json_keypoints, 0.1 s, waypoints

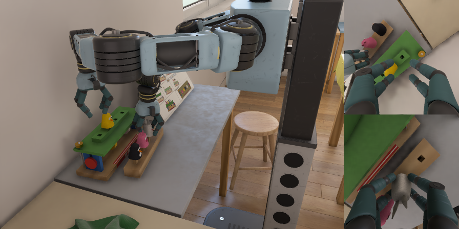R 399 94 75, 7 1 -100, -67 -74 -6, 22, tips 19 -19 131, 19 20 131, -19 20 131, -19 -19 131. L 504 237 219, 0 0 -100, 66 75 0, 31, tips 18 24 131, 19 -23 131, -19 -24 131, -19 24 131. Base. Camera -39 902 631, 34 -81 -47, -93 -37 -3
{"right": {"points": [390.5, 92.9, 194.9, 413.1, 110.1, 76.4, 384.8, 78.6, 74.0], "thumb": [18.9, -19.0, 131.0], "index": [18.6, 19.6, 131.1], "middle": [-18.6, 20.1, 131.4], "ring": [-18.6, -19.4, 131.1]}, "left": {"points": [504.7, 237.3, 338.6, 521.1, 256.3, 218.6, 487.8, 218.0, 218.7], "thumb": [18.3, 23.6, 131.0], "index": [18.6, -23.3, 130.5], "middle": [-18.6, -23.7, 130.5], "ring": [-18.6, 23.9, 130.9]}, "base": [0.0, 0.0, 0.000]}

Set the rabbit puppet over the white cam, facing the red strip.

{"right": {"points": [391.3, 92.8, 194.8, 405.9, 101.9, 75.6, 392.5, 87.1, 74.5], "thumb": [18.5, 12.0, 111.9], "index": [18.6, -25.2, 98.0], "middle": [-18.6, -25.7, 97.3], "ring": [-18.6, 25.5, 97.5]}, "left": {"points": [504.3, 237.1, 338.6, 521.6, 256.5, 218.7, 487.7, 218.4, 218.6], "index": [18.6, -23.4, 130.4], "middle": [-18.6, -23.3, 130.3], "ring": [-18.6, 24.0, 130.8]}, "base": [-0.1, 0.0, 0.001]}
